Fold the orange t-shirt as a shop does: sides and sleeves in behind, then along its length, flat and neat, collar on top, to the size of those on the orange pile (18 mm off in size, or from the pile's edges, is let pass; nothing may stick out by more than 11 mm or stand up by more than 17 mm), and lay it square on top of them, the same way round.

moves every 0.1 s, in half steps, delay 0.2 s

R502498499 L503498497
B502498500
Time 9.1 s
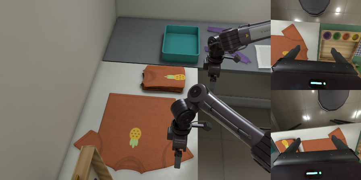C541 R581745538500600500484500401110e658672545 L537750445500600500484500401110e589675388

B506491500
R501500498 L500500500 B513482500
B519473500
B525465500
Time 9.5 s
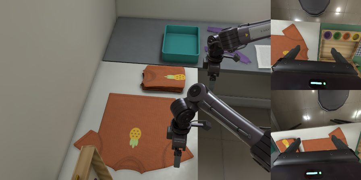C541 R581744539500600500484500401110e657672547 L536749446500600500484500401110e588675390

B529458500
B532453500
B535449500
B537447500
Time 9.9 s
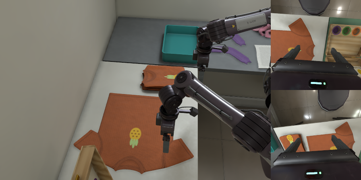C541 R571745558500600500484500401110e648672563 L527750466500600500484500401110e580675406

B538446500
B537447500
B535450500
B532454499
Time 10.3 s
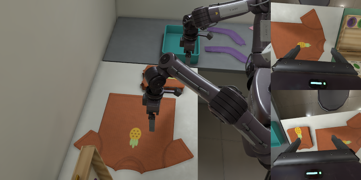C541 R559745585500600500484500401110e637672589 L514750492500600500484500401110e568675432

B529458499
B525464500
B519472501
B513481500
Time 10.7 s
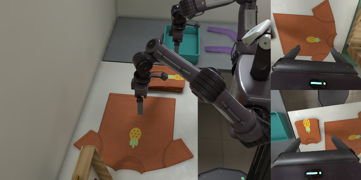C541 R548745607500600500484500401110e626672612 L504750514500600500484500401110e557675454

B508490500
hold
hold
hold
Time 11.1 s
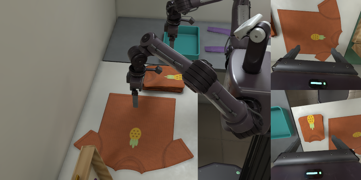C541 R544745615500600500484500401110e621672622 L500750522500600499484499401110e552675464

hold
hold
hold
hold
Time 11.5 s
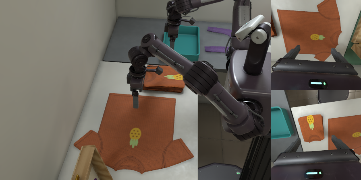C541 R545745614500600500484500401110e621672621 L500749521500600500484500401110e552675464

hold
R503498497
L502500499
Re493496504 Le495498505
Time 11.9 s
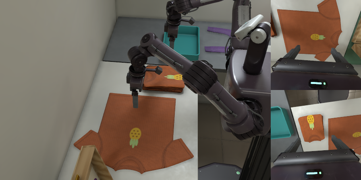C541 R544745614500600500484500401110e621672622 L500750522500600500484500401110e552675465

R501500498e492492506 Le491494502
Re492488508 Le488490497
Re493486511 L503502497e486488496
Re492484514 Le486486496
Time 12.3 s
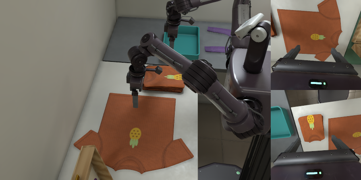C541 R544745615500600500484500401110e620672622 L500750522500600500484500401110e551674465

Re490480514 Le485484496
R502500499e490478514 Le482482497
Re489476516 Le482480497
Re488474515 Le482478497
